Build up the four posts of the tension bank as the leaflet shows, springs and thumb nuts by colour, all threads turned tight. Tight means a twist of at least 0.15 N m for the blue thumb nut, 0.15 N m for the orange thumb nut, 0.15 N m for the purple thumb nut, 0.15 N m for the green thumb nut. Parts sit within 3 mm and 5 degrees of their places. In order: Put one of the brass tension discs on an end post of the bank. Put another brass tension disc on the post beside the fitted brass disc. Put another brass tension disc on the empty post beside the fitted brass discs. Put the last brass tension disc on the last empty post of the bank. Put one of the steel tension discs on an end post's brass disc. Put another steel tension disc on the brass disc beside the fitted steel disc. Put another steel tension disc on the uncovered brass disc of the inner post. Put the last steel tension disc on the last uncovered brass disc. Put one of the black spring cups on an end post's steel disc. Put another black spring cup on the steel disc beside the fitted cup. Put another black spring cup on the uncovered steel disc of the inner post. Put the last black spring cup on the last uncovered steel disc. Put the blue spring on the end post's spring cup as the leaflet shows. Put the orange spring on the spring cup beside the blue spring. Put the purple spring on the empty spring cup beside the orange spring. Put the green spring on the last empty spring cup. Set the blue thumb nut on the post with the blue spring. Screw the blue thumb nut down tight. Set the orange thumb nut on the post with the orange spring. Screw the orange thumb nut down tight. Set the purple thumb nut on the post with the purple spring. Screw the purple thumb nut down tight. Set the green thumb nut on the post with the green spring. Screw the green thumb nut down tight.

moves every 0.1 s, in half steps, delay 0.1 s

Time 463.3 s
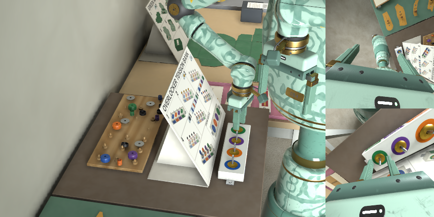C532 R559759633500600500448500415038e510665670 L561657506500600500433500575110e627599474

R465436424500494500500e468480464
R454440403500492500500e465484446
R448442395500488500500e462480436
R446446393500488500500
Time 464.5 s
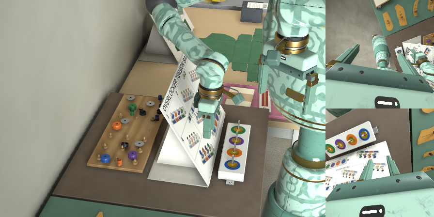C532 R525727571500600500472500404038e493648630 L561657505500600499433500575110e627599474

R410502406500482502500
R403516418500482500500
R396530432498484500500
R391542451498484502500
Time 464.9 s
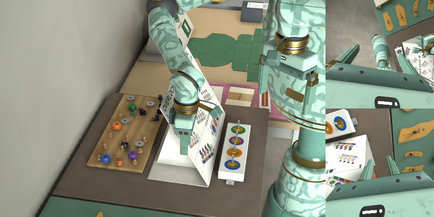C532 R508728554501600501483501402038e495649621 L561657505500600499433500575110e627599474

R387554477500482502500
R393560512500482502500
R401560550498484502500
R417550585498484504500
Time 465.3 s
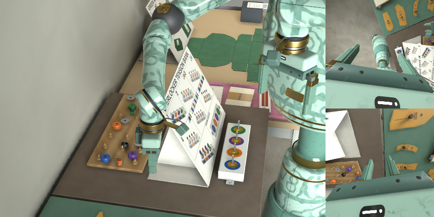C532 R483739549501600500496500400038e499656614 L561658505500600500433500575110e627599474

R437540612500484502500
R456528626500484502500e482498595
R472520631500486502500e484488605
R486516633500486500500
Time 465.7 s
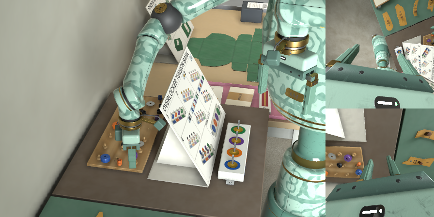C532 R471746572500600499508499400038e496656633 L561657506500600500433500575110e627599474

R496518634502486500500
R504520630500488500500
R512524629500488498500
R519532621500490498500
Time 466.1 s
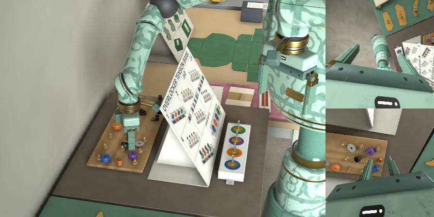C532 R470751599499600499517500401038e498654655 L561657505500600500433500575110e627599474

R522544608500492500500
R519548579500494500500
R511544545502496500500
R505532518502498500500
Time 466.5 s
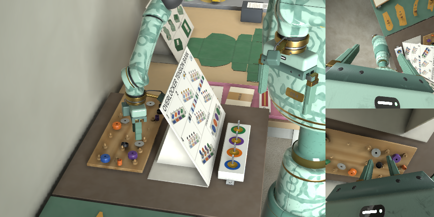C532 R473758618500600499522499403038e501654664 L561657506500600500433500575110e627599474

hold
hold
hold
hold
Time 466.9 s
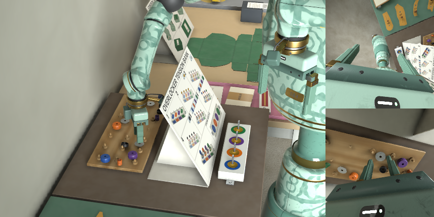C532 R474762620500600500523500403038e501656663 L561657505500600500433500575110e627599474

R500500500500500500497
hold
R502504498500502500500
R504510496500508500500
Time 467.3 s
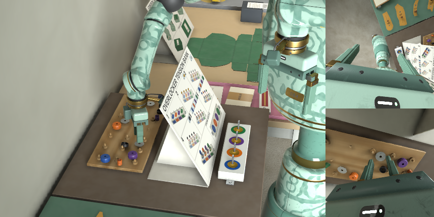C532 R474763620500600500523500403035e501656663 L561657505500600500433500575110e627599474

R504518496500510500500
R502520498
R500520498
R500518500
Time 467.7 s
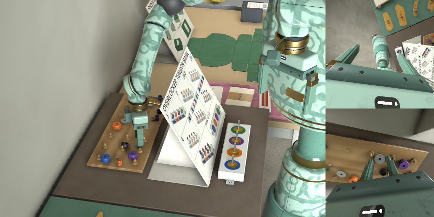C532 R474766619500600500518500402035e502658661 L561657505500600500433500575110e627599474

R500514500
hold
hold
hold
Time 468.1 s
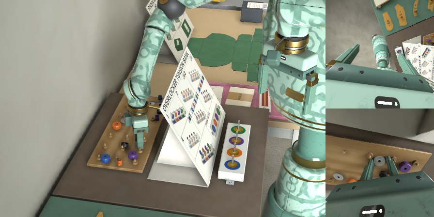C532 R474769619500600500518500402035e502661659 L561657505500600500433500575110e627599474

hold
R502500500500500500487
hold
hold
hold
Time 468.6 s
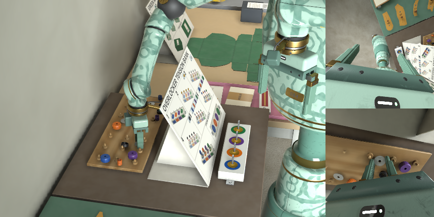C532 R474769619500600500518500402030e502660659 L561657505500600500433500575110e627599474

R500496502
R500478502
R498456496
R493440478500502500500
R489434453500504500500
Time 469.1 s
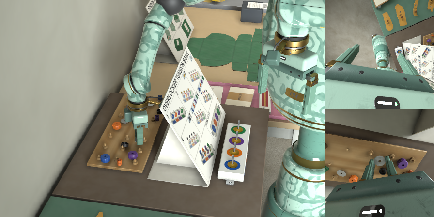C532 R474763619500600500518500402030e502658662 L561657506500600500433500575110e627599474

R483444419500506500500e478484461
R479460388500508500500
R482476371500508500500
R490486367500508500500
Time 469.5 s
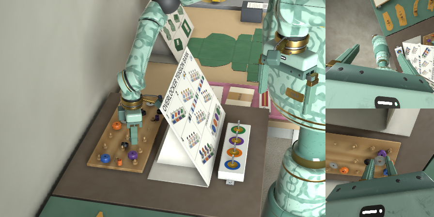C532 R470753600500600500514500401030e498655655 L561657506500600499433500575110e627599474

R502492368500510502500
R516494369500510502500
R530494372500510502500
R544494374500510502500
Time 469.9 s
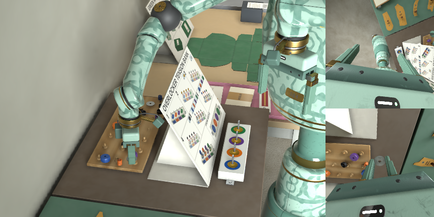C532 R472751573500600500507500400030e497659632 L561657506500600499433500575110e627599474

R563492386500512502500e522504407
R580486399498512500500e521498425
R599480424498512500500e513494455
R615474453498512500500e501492478
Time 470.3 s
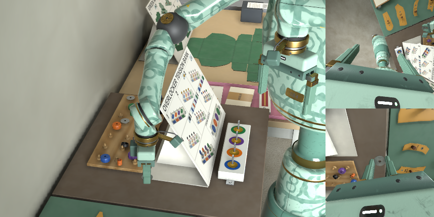C532 R486749550500600500498500400030e502661613 L561657505500600500433500575110e627599474

R625472486500512500500
R627470514500512498500
R622474539500512498500
R619480559500512498500
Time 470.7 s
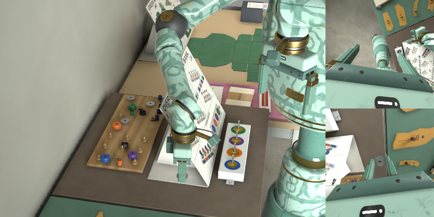C532 R515743549499600499489499401030e500658614 L561657505500600500433500575110e627599474

R612488575500510498500
R605498587502510498500
R594512598502510498500
R584524603502508498500
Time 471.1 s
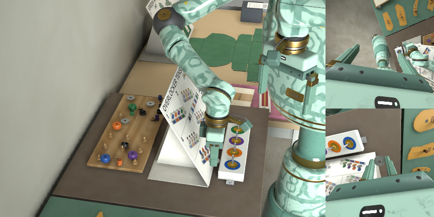C532 R534741563499600499482499402030e499659619 L561657505500600500433500575110e627599474

R572536601500506498500
R557542590500506500500
R538540564
R520534537
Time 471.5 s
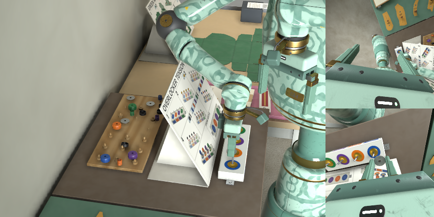C532 R548749582500600500477500403030e501666630 L561657506500600500433500575110e627599474

R507522514
R502508504500502498500
hold
R500498500500500500500
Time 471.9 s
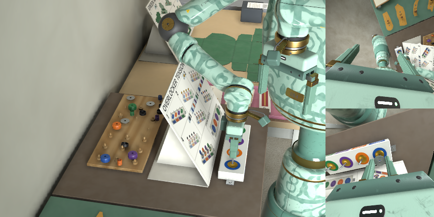C532 R549753585500600500476500403030e503669633 L561657505500600500433500575110e627599474

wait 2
R500500502
R500502502
R500506502
R500508502
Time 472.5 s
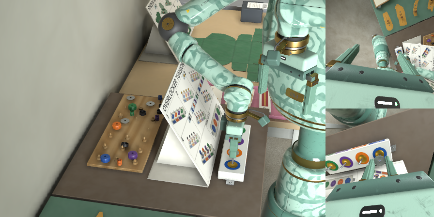C532 R549753585500600500477500403030e503669633 L561657505500600500433500575110e627599474

R500510500
R500512500
R500512500
R500510500
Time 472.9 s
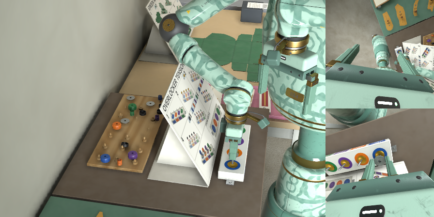C532 R549756585500600500477500403030e504670633 L561657505500600500433500575110e627599474

R500510500
R502510500
R502510500
R500512502
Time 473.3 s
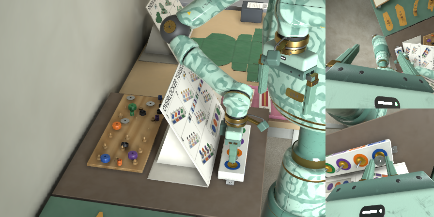C532 R549758585500600500477500403030e504671633 L561657505500600500433500575110e627599474

R500512502
R500498500
hold
R500494500
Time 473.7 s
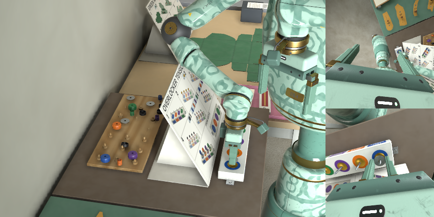C532 R549759585500600500477500403030e505672633 L561658505500600500433500575110e627599474

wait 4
R500498502
R498498502
R498502500
R500508500
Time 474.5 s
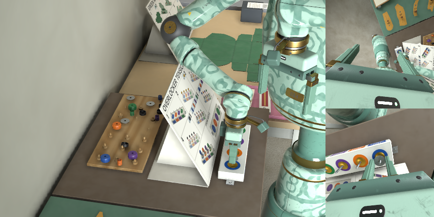C532 R549758586500600500477500403030e505671633 L561657505500600500433500575110e627599474

R500500500
hold
hold
hold
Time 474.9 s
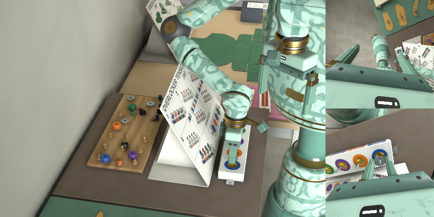C532 R549759585500600500477500403030e505671633 L561658505500600500433500575110e627599474

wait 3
R502500500
hold
R504500500
hold
hold
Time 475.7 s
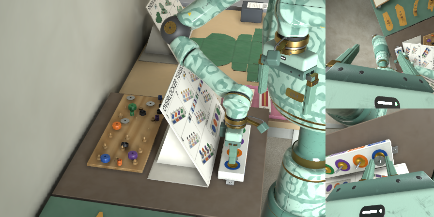C532 R549759585500600500477500403030e505672633 L561657505500600500433500575110e627599474

R500500502
hold
R498500500
hold
R500498498
R502498498
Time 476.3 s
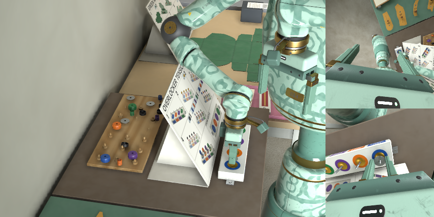C532 R549759585500600500477500403030e505671633 L561657505500600500433500575110e627599474

hold
R502500500
R502500502
hold
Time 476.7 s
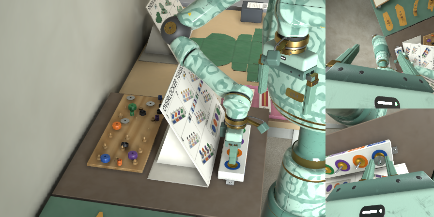C532 R549759585500600500477500403030e505672633 L561657505500600500433500575110e627599474

R500502502
R500506500
R500508500
R500508500
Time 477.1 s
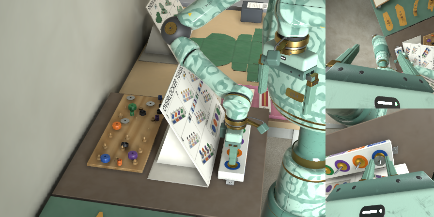C532 R549760585500600500477500403030e505672633 L561657505500600500433500575110e627599474

R500506500
R502508500
R502508500
R500508500
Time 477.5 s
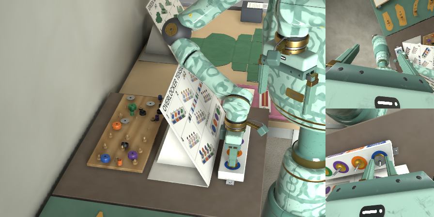C532 R549762585500600500477500403030e506673632 L561657505500600500433500575110e627599474

R500508500
hold
hold
R500500500500500500510
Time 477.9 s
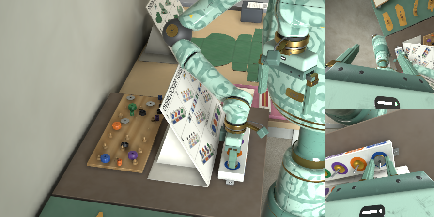C532 R549763585500600500477500403030e506673632 L561657505500600500433500575110e627599474

R500500500500500500508
hold
R502486500
R500466500
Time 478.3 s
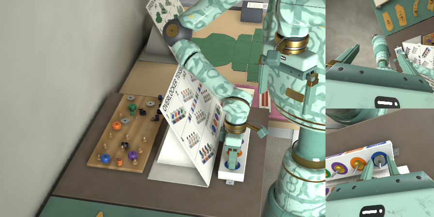C532 R549762585500600500477500403038e506673632 L561657505500600500433500575110e627599474

R494448492500502500500
R485438477500504500500
R471442448500508500500
R453450419500510500500
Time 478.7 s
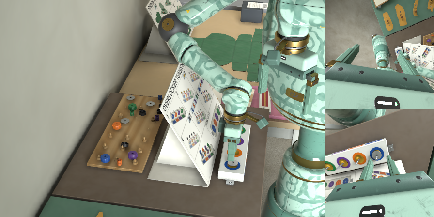C532 R547752582500600499475500403038e503669632 L561657506500600499433500575110e627599474

R438462400502512500500
R430470394502516500500
R424476395500518500500
R416482399498518502500
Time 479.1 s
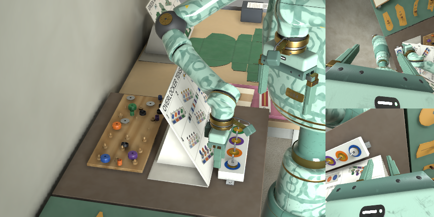C532 R534744561500600501465501406038e501663621 L561658505500600499433500575110e627599474

R405492412498520502500
R392504429500520502500
R384516461500522500500
R376526492498522500500
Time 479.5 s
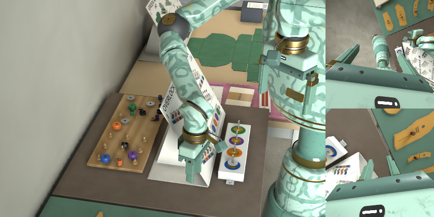C532 R513744544500600501452501412038e503660611 L561657505500600499433500575110e627599474

R374532522498524502500
R377534543500524502500
R384528561500524502500
R395522578500524502500
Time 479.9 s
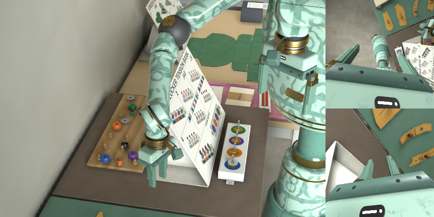C532 R488750549501600500438501422038e503662611 L561657506500600499433500575110e627599474

R412516599500524502500e478496561
R433512614500524502500e475488581
R450508625500524502500
R464504628500524500500
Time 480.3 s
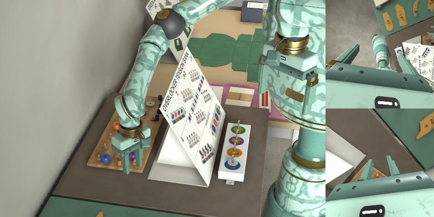C532 R470753573500600500424500435038e499661628 L561657505500600500433500575110e627599474

R474504631500524500500
R480504631500522500500
R482504631500522500500
R484504631500522500500
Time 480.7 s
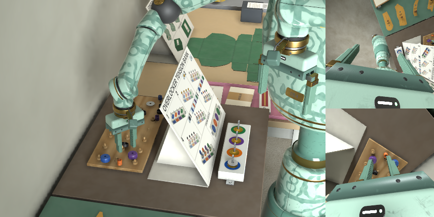C532 R465754600500600499414499449038e498657650 L561658505500600500433500575110e627599474

R488506632500520500500
R490508632500518498500
R490510632502518498500
R490510632502518500500
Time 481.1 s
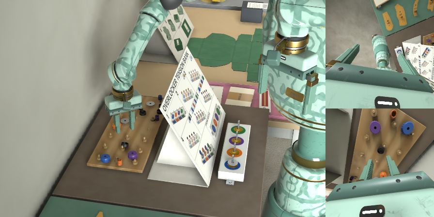C532 R462755627500600500408500462038e501653666 L561657506500600500433500575110e627599474

R492514626500514500500
R493520616500512500500
R495526590500510500500
R496526558500506500500e504510500
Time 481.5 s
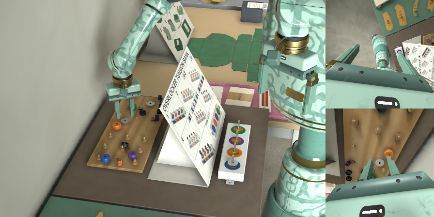C532 R460759649500600500405500470038e504652673 L561657506500600500433500575110e627599474

R500520528
hold
R502502502
hold
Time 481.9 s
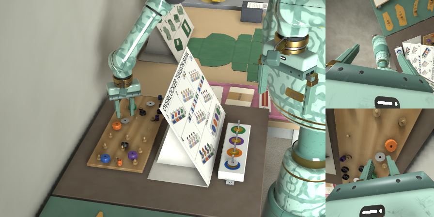C532 R460762655500600500404500471038e505653673 L561657505500600500433500575110e627599474

hold
R500510498
R498526498
R498532500
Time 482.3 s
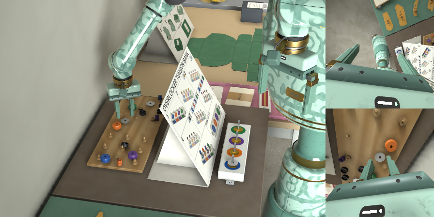C532 R460764655500600500404500471038e505654672 L561657506500600499433500575110e627599474

R500526500
R500516500
hold
hold
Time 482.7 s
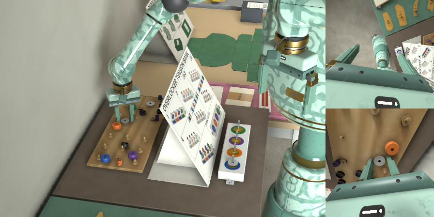C532 R460769655500600500404500471038e506659669 L561657506500600500433500575110e627599474

hold
R502498500500500500484
hold
hold
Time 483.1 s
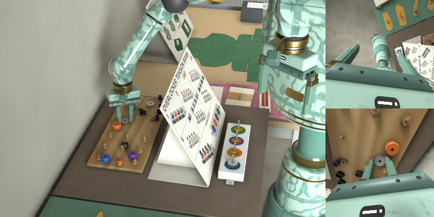C532 R460769655500600500404500471030e506659669 L561657506500600500433500575110e627599474

R500500500
R500494500
R500476500500500500490
R500456494
R502448468
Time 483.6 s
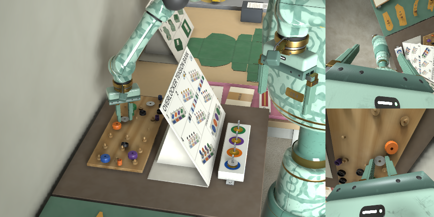C532 R460766655500600500404500471030e505658670 L561657505500600500433500575110e627599474

R504450436500498500500
R506460402500496500500
R509472378500496500500
R510482366500494500500
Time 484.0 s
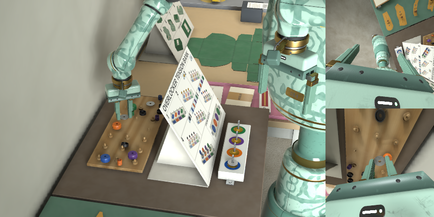C532 R461756639500600500405500470030e503651672 L561657506500600499433500575110e627599474

R512486364500494500500e476514434
R514488367500494500500
R514490367500492500500
R516492367500492500500
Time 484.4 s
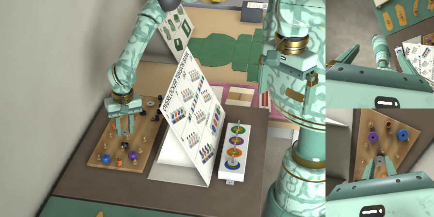C532 R463754611500600500406500466030e499654659 L561657506500600499433500575110e627599474

R518494365500492500500
R522494367500492502500
R526494369498492502500
R532492370498492500500e510510396
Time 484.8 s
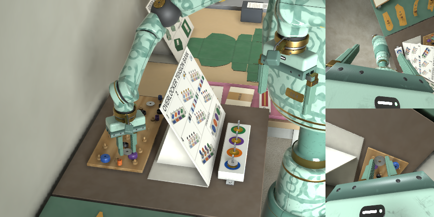C532 R468752580500600500409500459030e498660634 L561657505500600499433500575110e627599474

R538490372500492500500
R548486375500490502500
R559484381500490502500
R573480392500490500500
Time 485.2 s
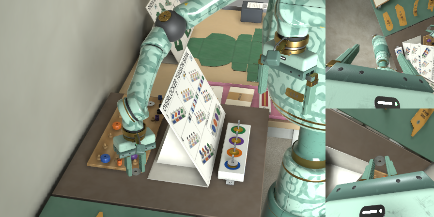C532 R476751557500600500411500454030e501661618 L561658505500600499433500575110e627599474

R586476405500492500500
R602468430498492500500e508486462
R615464459498492500500
R616466503500490500500
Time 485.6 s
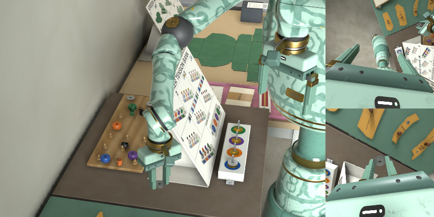C532 R499744538499600500415499448030e505659604 L561658505500600500433500575110e627599474

R612474543500490498500
R601484578500492498500
R592496600500492498500
R583506611502492498500
